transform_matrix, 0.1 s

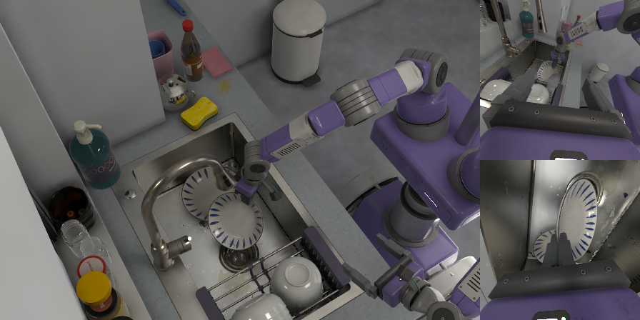R 566 -212 171, 12 -4 -99, 89 44 9, 5. L 497 182 478, 13 -94 -33, -99 -15 4, 94. Camera 956 456 1634, -25 -46 -85, -86 51 -2
right matrix: -0.434 0.893 0.120 0.566 0.896 0.442 -0.042 -0.212 -0.090 0.090 -0.992 0.171; gripper: 0.005
left matrix: 0.084 -0.988 0.130 0.497 -0.318 -0.150 -0.936 0.182 0.944 0.037 -0.327 0.478; gripper: 0.094

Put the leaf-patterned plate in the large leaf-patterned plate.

right matrix: -0.312 0.925 0.219 0.575 0.945 0.325 -0.027 -0.216 -0.097 0.199 -0.975 0.170; gripper: 0.000
left matrix: 0.084 -0.988 0.130 0.497 -0.318 -0.151 -0.936 0.182 0.944 0.037 -0.327 0.478
